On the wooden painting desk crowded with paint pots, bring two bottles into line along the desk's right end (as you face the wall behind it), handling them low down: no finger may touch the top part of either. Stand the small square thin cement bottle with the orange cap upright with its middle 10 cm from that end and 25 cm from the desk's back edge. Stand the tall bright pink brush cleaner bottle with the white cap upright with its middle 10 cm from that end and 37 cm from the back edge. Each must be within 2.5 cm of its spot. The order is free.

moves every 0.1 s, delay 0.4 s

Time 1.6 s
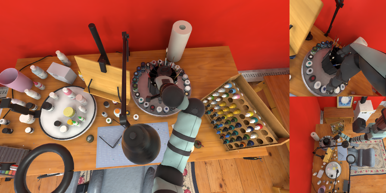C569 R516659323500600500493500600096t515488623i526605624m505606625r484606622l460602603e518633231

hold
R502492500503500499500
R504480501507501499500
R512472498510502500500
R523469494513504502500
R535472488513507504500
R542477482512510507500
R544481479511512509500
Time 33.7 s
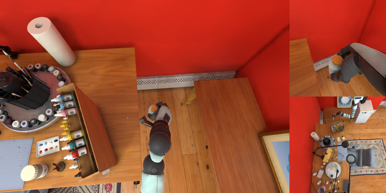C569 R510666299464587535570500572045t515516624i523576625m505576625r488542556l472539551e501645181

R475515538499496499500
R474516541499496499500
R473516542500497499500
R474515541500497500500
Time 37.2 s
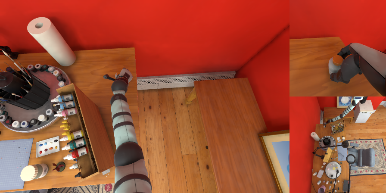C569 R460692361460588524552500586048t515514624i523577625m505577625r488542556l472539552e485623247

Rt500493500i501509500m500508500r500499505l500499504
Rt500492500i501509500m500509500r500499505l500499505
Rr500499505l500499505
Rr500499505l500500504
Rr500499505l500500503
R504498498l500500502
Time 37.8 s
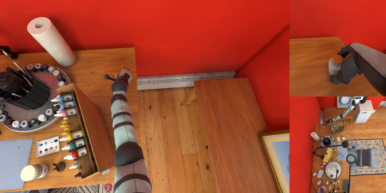C569 R460692361460588524552500586061t515509624i524585626m505584625r488541559l473538554e485623247

R510495494
R517493489
R520491486500500501500
R521489483501501502500
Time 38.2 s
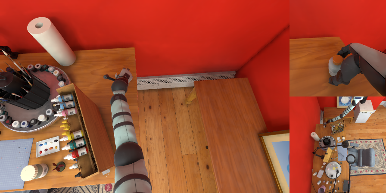C569 R460692361460588524552500586069t515505624i524588625m505588625r489540565l473538559e485623247

R521489479502502502500
R521488473503503503500
R522485468504505505500
R523484464505506506500
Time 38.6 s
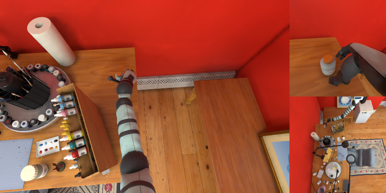C569 R467688356459588525552500585069t515504624i524588625m505589625r489540566l473538559e489629240

R523484461506506507500
R523483460506506507500
R524483459506507507500
R523483460506507507500
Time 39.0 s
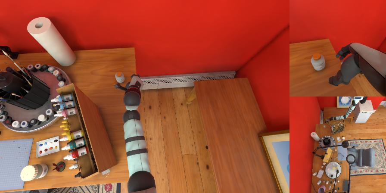C569 R477682343456584532557499582069t515504624i524588625m505589625r489540566l473538559e495638224

R523483459506506508500
R523483460506506508500
R523484460506507507500
R521484462506506507500
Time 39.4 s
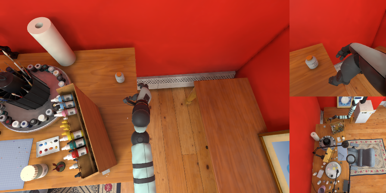C569 R487674326452576544566498575069t515504624i524588625m505589625r489540566l473538559e500644202

R520485465506505506500
R517487470505505505500
R514490475504504505500
R510493484503503504500
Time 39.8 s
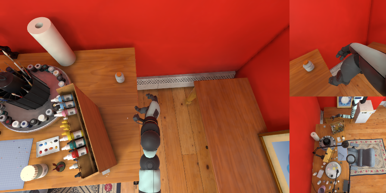C569 R497666308449566555573499568069t515504624i524588625m505589625r489540566l473538559e501645180

R505497493
hold
hold
hold
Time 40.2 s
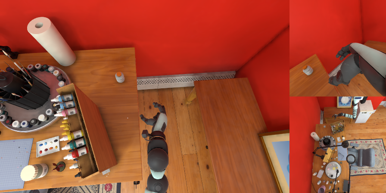C569 R504660296448558563577500563069t515504624i524588625m505589625r489540566l473538559e497642165

B497501500
B491504500
B482507500
B472511500
B463515500
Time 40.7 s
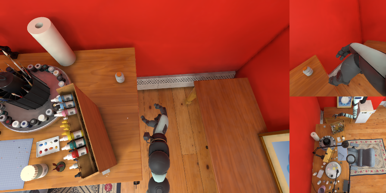C569 R505660295448557564578500563069t515504624i524588625m505589625r489540566l473538559e496642163

B455518500
B449520500
B445522500
B441523499
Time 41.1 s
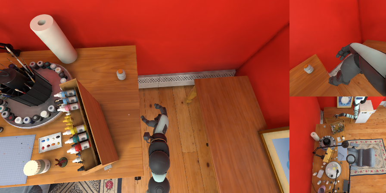C569 R505660296448557564578500563069t515504624i524588625m505589625r489540566l473538559e496642163

B439524499
B438525500
B439524500
B441523500
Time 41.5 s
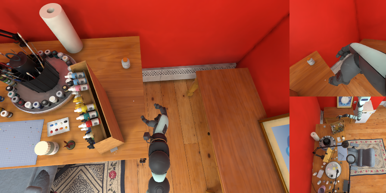C569 R505660295448557564578500563069t515504624i524588625m505589625r489540566l473538559e496642163

B445522500
B451520500
B458517500
B465514500
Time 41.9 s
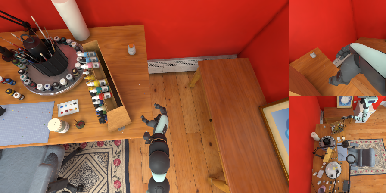C569 R504660295448557564578500563069t515504624i524588625m505589625r489540566l473538559e496642163

B474510500
B483507500
B492503500
B499504500
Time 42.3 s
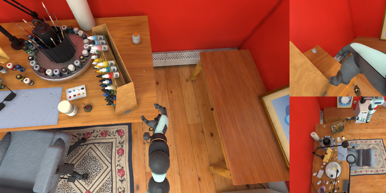C569 R504660295448557564578500563069t515504624i524588625m505589625r489540566l473538559e496642163

B501510500
B501519500
B501528500
B501537500
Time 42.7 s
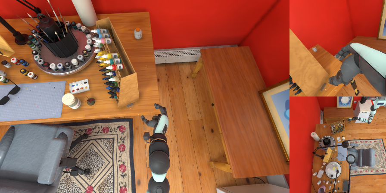C569 R504660295448557564578500563069t515504624i524588625m505589625r489540566l473538559e496642163

B502545500
B502551500
B502556500
B502560500
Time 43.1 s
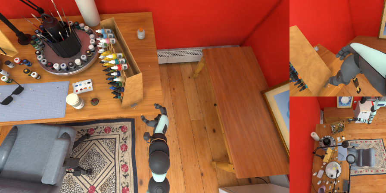C569 R505660295448557564578500563069t515504624i524588625m505589625r489540566l473538559e494642163

B503564500
B503567500
B503569500
B503569500
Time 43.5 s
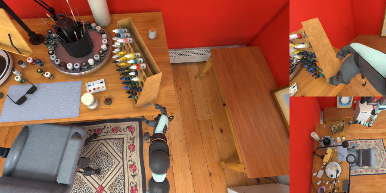C569 R505660295448557564578500563069t515504624i524588625m505589625r489540566l473538559e495642163

B503568500
B503566500
R500500500 B502563500
B502558501
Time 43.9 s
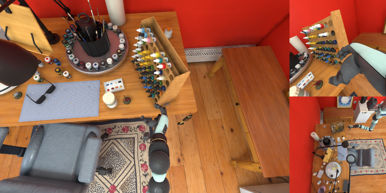C569 R504660295448557564578500563069t515504624i524588625m505589625r489540566l473538559e496642163

B502553501
B502547500
B502540500
B502532500
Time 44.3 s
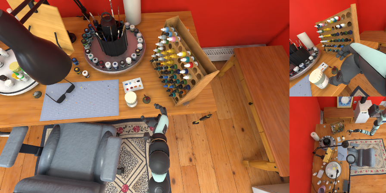C569 R504660295448557564578500563069t515504624i524588625m505589625r489540566l473538559e496642163

B501524500
B500516500
B500508500
B504505500
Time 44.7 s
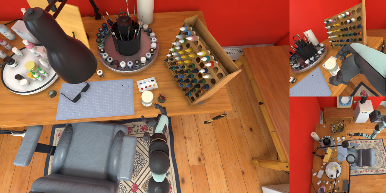C569 R504660295448557564578500563069t515504624i524588625m505589625r489540566l473538559e496642163

B513511500
B523520500
B533529501
B539536501
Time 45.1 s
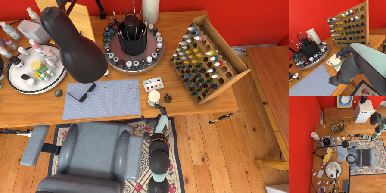C569 R504660295448557564578500563069t515504624i524588625m505589625r489540566l473538559e496642163

B543540501
B545541501
B544540500
B539536500
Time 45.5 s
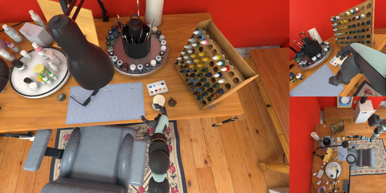C569 R505660295448557564578500563069t515504624i524588625m505589625r489540566l473538559e494642165

B532530501
B524522501
B515513500
B505505500
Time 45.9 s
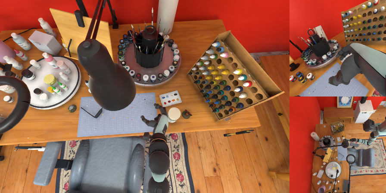C569 R504660295448557564578500563069t515504624i524588625m505589625r489540566l473538559e496642163

B500505500
B501512500
B503521500
B505529500
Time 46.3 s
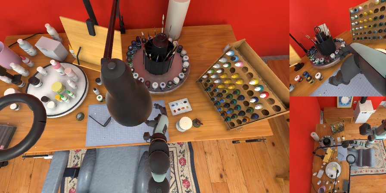C569 R504660296448557564578500563069t515504624i524588625m505589625r489540566l473538559e496642163

B506537500
B508544500
B508549500
B509554500
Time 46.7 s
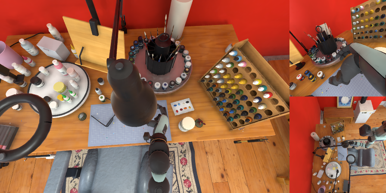C569 R505660295448557564578500563069t515504624i524588625m505589625r489540566l473538559e494642163

B510559499
B510563499
B510566500
B511568500
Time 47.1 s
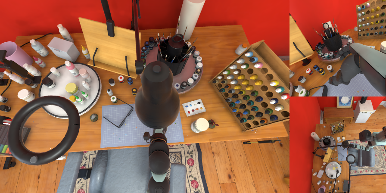C569 R504660295448557564578500563069t515504624i524588625m505589625r489540566l473538559e496642163

B511568500
B511568500
B511568500
B511566500
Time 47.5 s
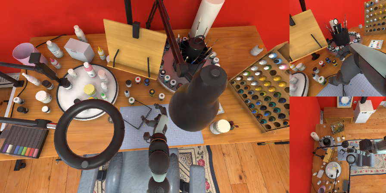C569 R505660295448557564578500563069t515504624i524588625m505589625r489540566l473538559e496642163

B510563500
B509559499
B509554499
B508549500
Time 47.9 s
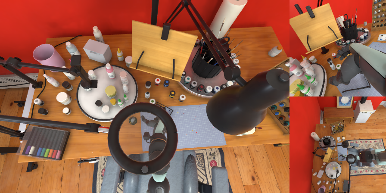C569 R504660295448557564578500563069t515504624i524588625m505589625r489540566l473538559e496642163

B507543500
B506536500
B505529500
B503522500
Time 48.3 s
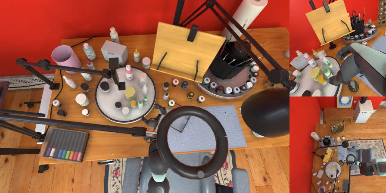C569 R504660295448557564578500563069t515504624i524588625m505589625r489540566l473538559e496642163

B502514500
hold
hold
hold
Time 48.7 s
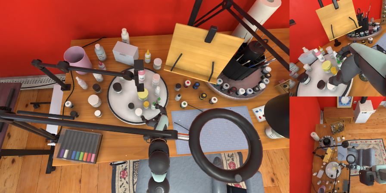C569 R504660295448557564578500563069t515504624i524588625m505589625r489540566l473538559e494642163

hold
hold
hold
R495500507500503500500t500503500i500497500m500497500
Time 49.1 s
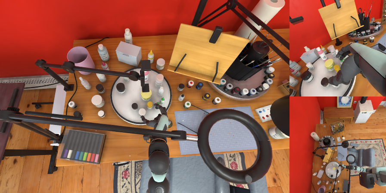C569 R505660295448557564578500563069t515504624i524588625m505589625r489540566l473538559e496642163

R489500514500507499500t500505500i500495500m500495500
R486500518499508499500t500505500m500495500
R485500519499509499500t500505500i500496500m500496500
R484500520499510499500t500504500i500498500m500498500
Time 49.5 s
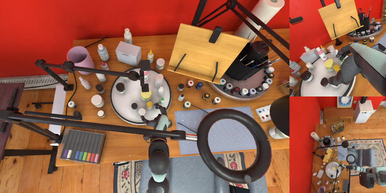C569 R504660295448557564578500563069t515504624i524588625m505589625r489540566l473538559e496642163

R483500522498511499500t500501500
R483501527498512499500t500502500i500498500m500498500
R484502530497513499500t500501500i500499500m500499500
R490503529496513499500t500501500
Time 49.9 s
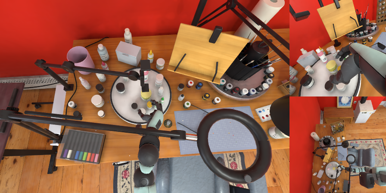C569 R500660303457558569585500553058t515510624i524583625m505583625r489540566l473538559e504643171

R497504528495513499500t500499500i500501500
R502505527494512499500
R503504528494512499500
R504505528494512499500
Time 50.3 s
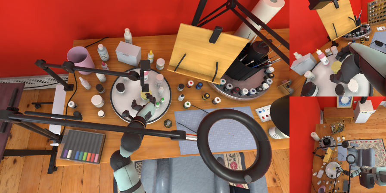C569 R493660314470560574593500538054t515512624i524581625m505581625r489540566l473538559e500645191

R503505528494512499500
R503505528494512499500
R503505528494512499500
R504505526494511499500
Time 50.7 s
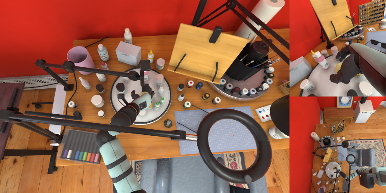C569 R494663326484566573598501520055t515512624i524582625m505581625r489540566l473538559e489641212

R503504522495509499500
R502503518496508500500
R502502513497506500500
R501501506
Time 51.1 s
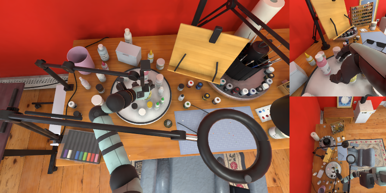C569 R495665338498572569600501502055t515512624i524582625m505581625r489540566l473538559e480631232

hold
hold
hold
R501501500503497500500
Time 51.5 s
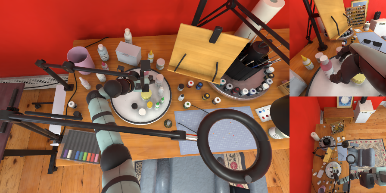C569 R497667347507576564599500489055t515512624i524582625m505581625r489540566l473538559e475620246

R502503499505495500500
R503507501505496500500
R501509508505497500500
R500511511503498500500
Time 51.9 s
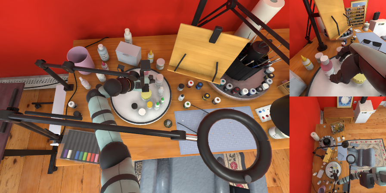C569 R497667347507576564599500489055t515512624i524582625m505581625r489540566l473538559e474619247

R501512511
R500510512501499500500
R500510510
R501509508
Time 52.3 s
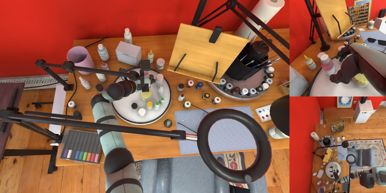C569 R498669348503572570600500495055t515512624i524582625m505581625r489540566l473538559e477624242

R500508508
R500507507
R500506505
R500503503
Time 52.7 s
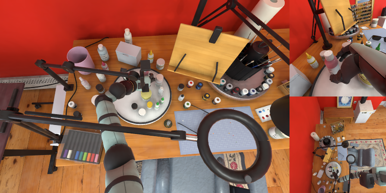C569 R498674353503571571600500496055t515512624i524582625m505581625r489540566l473538559e477621246

hold
hold
Rt500502500i500498500m500498500
Rt500505500i500495500m500495500
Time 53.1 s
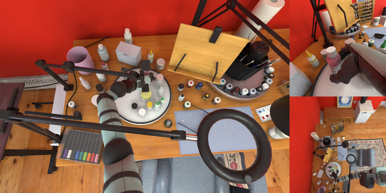C569 R498678356502571571600500496055t515512624i524582625m505581625r489540566l473538559e477617250

Rt500505500m500495500
Rt500505500i500495500m500495500
Rt500504500i500495500m500495500
Rt500504500i500495500m500495500
Rt500504500i500495500m500495500
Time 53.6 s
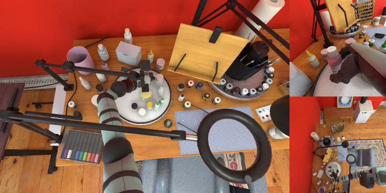C569 R498678356502571571600500496051t515513624i523580625m505579625r489540566l473538559e477617251

Rt500504500i500495500m500499500
Rt500502500i500499500m500499500
Rt501507499i500497499m500496499r500500499l500500499
Rt501512498i500495499m500494498r500500497l500500497
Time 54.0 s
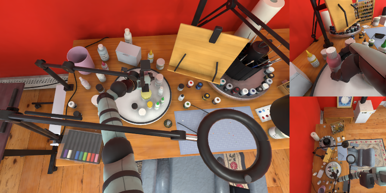C569 R498678356502571571600500496039t515519624i523573625m505573626r489540566l473538559e477617251

Rt501513497i500494498m500493497
R500499500t501514497i499492499m500492498r500500497l500500498
R501491500r500500497l500500498
R501483499l500500498
R500477497r500500497l500500498
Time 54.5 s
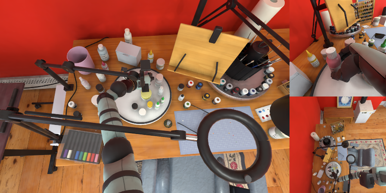C569 R498678356502571571600500496036t515520624i523571625m505572625r489540564l473538557e477617251

R498475494500498500500
R493478486500495500500r500501497l500501498
R487485477500492499500
R480490467500489499500
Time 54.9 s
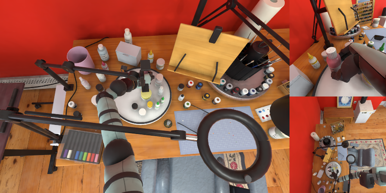C569 R498673356502571571600500496036t515520624i523571626m505571626r489540561l473538555e477619249

R477492462501486500500r500501499l500501498
R480494458501485500500
R485495456500484500500
R494495456500484500500r500501499l500501500
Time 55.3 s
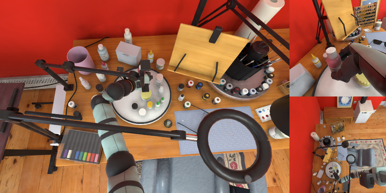C569 R493665348496571570600500506036t515520624i523571626m505571626r488541557l473539553e478626240

R506496455500485500500
R517498455501486501500
R524498457501486501500
R527500462500487500500
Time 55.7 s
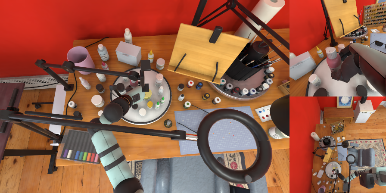C569 R485662329480571567596500529036t515520624i523571626m505571626r488542557l472539551e484638219

R526502468500489500500
R524503474501492500500
R523505479501493500500
R521505484501494501500
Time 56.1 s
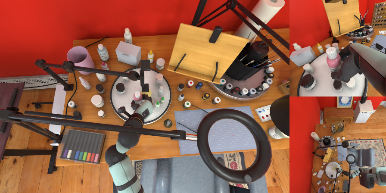C569 R491661312467571563589500546036t515520624i523571626m505571626r488543556l472540551e499645194

R519505487500495501500
R515505489500496500500
hold
R502500498
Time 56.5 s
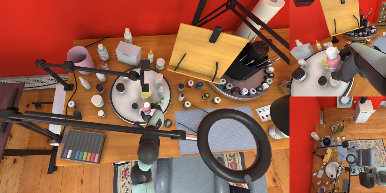C569 R503663299459571557581500559036t515520624i523571626m505571626r488543556l472540551e504644173

R500499501
hold
B500499500
B499495500
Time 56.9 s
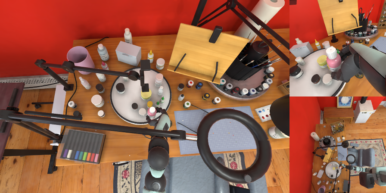C569 R507665295456571555578500562036t515520624i523571626m505571626r488543556l472540551e498643166

B498488500
R501500500500499500500 B496480500
B494472500
B493465500
B492458500
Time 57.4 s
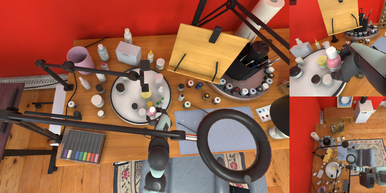C569 R507665295456571555578500562036t515520624i523571626m505571626r488543556l472540551e499643166

B491452500
B490447500
B489443500
B488438500
